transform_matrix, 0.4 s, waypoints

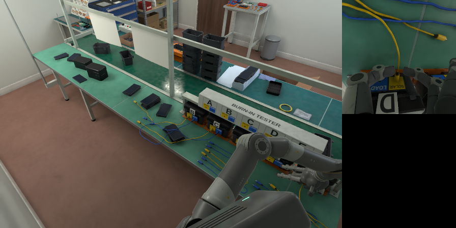R -177 -661 803, 15 -21 -97, 99 5 14, 17, tips 0 -21 158, 30 124 157, 0 19 160, -30 124 157. Base. Camera -42 220 1868, 49 -55 -68, -76 -65 -3
matrix: -0.023 0.989 0.146 -0.177 0.976 0.054 -0.212 -0.661 -0.218 0.137 -0.966 0.803; gripper: 0.017; thumb: 0.000 -0.021 0.158; index: 0.030 0.124 0.157; middle: 0.000 0.019 0.160; ring: -0.030 0.124 0.157
base: 0.000 0.000 0.000

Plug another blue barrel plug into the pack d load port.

matrix: -0.229 0.957 0.177 -0.156 0.948 0.261 -0.182 -0.606 -0.221 0.126 -0.967 0.841; index: 0.030 0.124 0.158; ring: -0.030 0.124 0.158
